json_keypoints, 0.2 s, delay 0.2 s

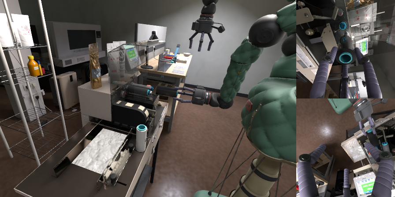R 471 -154 1301, 0 0 -100, 0 100 0, 102. L 542 -17 1082, 100 0 -2, 2 27 96, 51. Camera 484 745 1394, 24 -87 -43, -95 -31 8
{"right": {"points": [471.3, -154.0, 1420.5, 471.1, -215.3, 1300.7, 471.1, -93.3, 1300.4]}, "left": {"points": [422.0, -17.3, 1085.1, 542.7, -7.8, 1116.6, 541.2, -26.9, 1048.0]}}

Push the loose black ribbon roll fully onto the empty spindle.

{"right": {"points": [470.5, -153.7, 1421.0, 470.5, -215.0, 1301.1, 470.5, -93.0, 1300.8]}, "left": {"points": [425.9, -21.9, 1080.6, 545.8, -13.2, 1110.5, 546.1, -30.1, 1051.4]}}
